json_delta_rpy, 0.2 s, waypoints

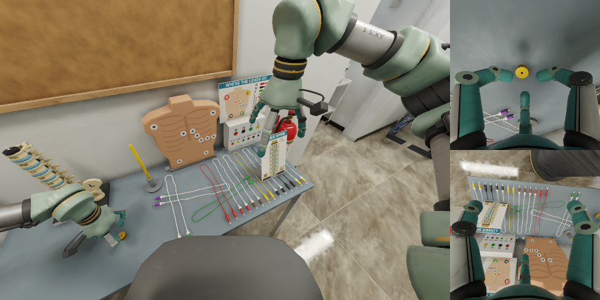R 433 -133 1180, 0 0 -100, 0 100 0, 142, tips 0 -82 147, 71 41 147, -71 41 147. L 304 401 825, -1 0 -100, -24 97 1, 41, tips 0 28 133, 25 -14 133, -25 -14 133. Base. Camera 108 0 1430, 72 -1 -69, -2 -100 0

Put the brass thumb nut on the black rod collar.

{"right": {"position": {"x": -0.6, "y": -0.1, "z": 0.2}, "thumb": {"thumb_x": 0.0, "thumb_y": 0.1, "thumb_z": 0.0}, "index": {"index_x": -0.1, "index_y": -0.1, "index_z": 0.0}}, "left": {"position": {"x": 0.3, "y": -2.9, "z": -2.8}, "rotation": {"roll": -0.2, "pitch": -0.2, "yaw": 0.0}, "thumb": {"thumb_x": 0.0, "thumb_y": -0.8, "thumb_z": 0.1}, "index": {"index_x": -0.1, "index_y": 0.1, "index_z": 0.1}, "middle": {"middle_x": 0.0, "middle_y": 0.1, "middle_z": 0.1}}, "base": {"forward": -0.1, "left": 0.1, "turn_left": 0.0}}
